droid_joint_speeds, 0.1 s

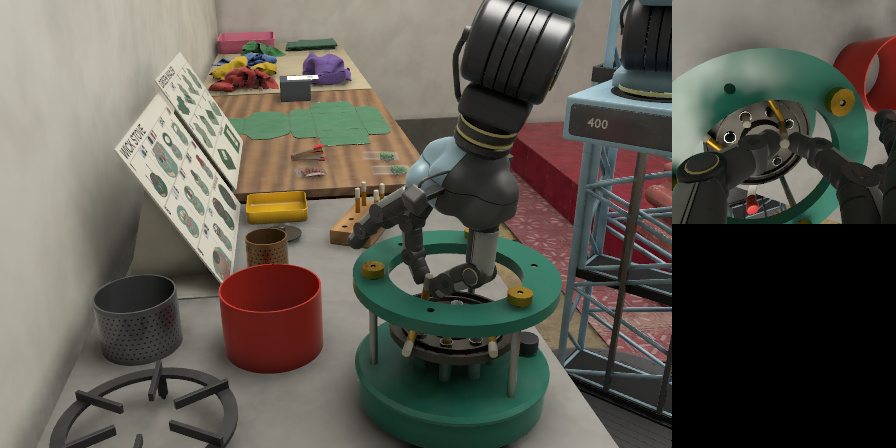R joints -12 38 -8 100 -19 46 114, 734 -9 183, -1 -31 -95, -8 -95 31, 4, tips 0 -15 175, 30 97 176, 0 13 177, -30 107 171. Torso joints 507. Base. Camera 1301 381 540, -66 -64 -39, -68 73 -3

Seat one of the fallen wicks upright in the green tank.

[0.00, 0.01, 0.00, -0.03, 0.01, 0.02, -0.01, 1.00, 0.000, 0.000, 0.000, 0.000, 0.000, 0.000, 0.000, 0.000, 0.000, 0.000, 0.000, 0.000, 0.000, 0.000, 0.000, 0.00]
